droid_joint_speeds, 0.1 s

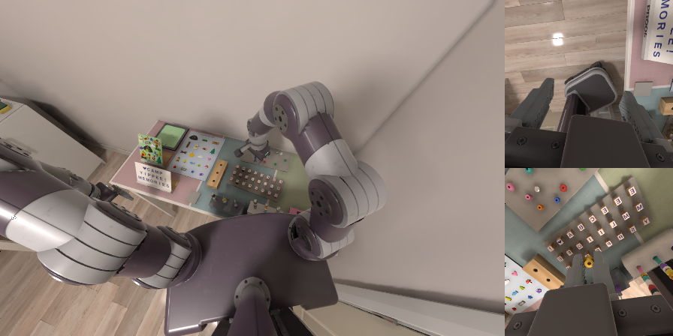R joints -15 12 49 87 -2 32 72, 415 -95 191, 2 -1 -100, -82 -57 -1, 15. L joints 52 9 33 107 0 30 -4, 263 445 235, 0 1 -100, 74 -68 0, 94. Torso joints 778. Base. Camera 7 -9 857, 49 -8 -87, -15 -99 0

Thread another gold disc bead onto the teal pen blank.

[-0.67, -0.37, 0.34, 0.06, -0.01, -0.03, 0.68, 1.00, 0.00, 0.08, -0.17, 0.11, 0.00, -0.02, 0.00, 0.00, -0.006, 0.000, 0.000, 0.00]
